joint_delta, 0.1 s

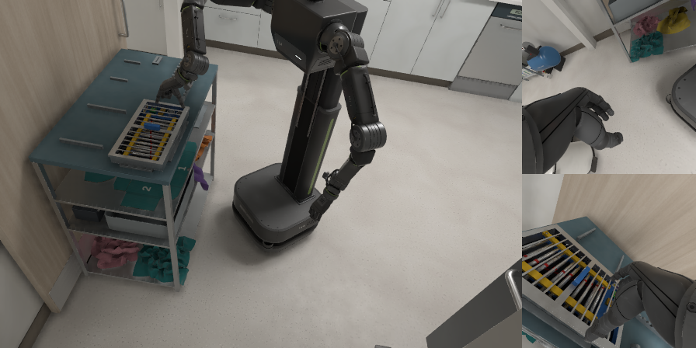R joints 103 15 -127 90 68 -74 125, 575 -103 984, 1 1 -100, 74 -67 0, 61, tips 12 -11 103, 12 89 104, 5 36 62, -8 34 56, -18 33 50. L joints 20 56 -118 76 -48 -34 149, 140 381 596, -26 0 -97, -97 0 26, 30, tips 13 -18 105, 18 -61 105, 3 -60 105, -10 -61 102, -23 -62 92. Torso joints 804. Base. Camera 1007 961 1807, -46 -53 -72, -82 56 11

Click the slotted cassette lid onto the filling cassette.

R517497479532513506526500t500500500i500500500m500500500r500500500l500500500 L500499500498500501500499t500500499i500501500r500500500l500500500 B500500500
